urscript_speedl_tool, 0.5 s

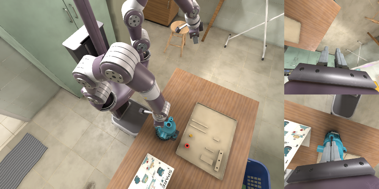R 66 732 186, 0 100 0, 8 0 100, 5. L 326 583 676, 43 90 9, 14 -16 98, 24. Base. Camera 1004, -3 89 45, 100 3 0

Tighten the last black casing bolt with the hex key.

speedl(in_tool([-0.001, 0.003, 0.001, 0.01, 0.01, 2.21]), a=5) # right
rq_move(255) # right
speedl(in_tool([0.000, 0.000, 0.000, 0.00, 0.00, 0.00]), a=5) # left
rq_move(191) # left
set_base([0.000, 0.000, 0.000])
